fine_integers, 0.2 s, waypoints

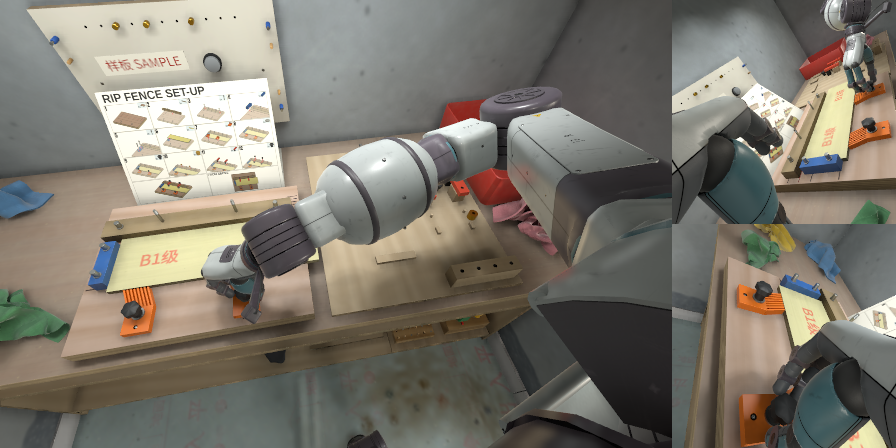R 452 22 83, 0 -2 -100, 73 68 -1, 35, tips 21 30 153, 34 85 154, 9 85 154. L 636 511 241, 9 -33 -94, -22 91 -35, 119, tips 21 14 152, 30 -130 154, 6 -130 154. Base. Head -27 54. Camera 143 -34 654, 53 -27 -81, -46 -89 0
45163,2242,8311,12499,28692,-296,3477,2097,3015,15334,3382,8537,15438,881,8526,15441,63556,51088,24092,-3619,30259,-5390,11900,2140,1353,15194,2992,-12963,15359,580,-13015,15447,0,0,0,-4781,9373

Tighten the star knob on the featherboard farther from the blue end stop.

45240,2226,8410,7224,30591,-106,2525,2179,3546,15335,3381,8141,15506,881,8026,15441,63585,51132,24101,-3618,30259,-5387,11900,2137,1351,15194,2994,-12958,15361,580,-13010,15449,1,9,0,-4770,9374
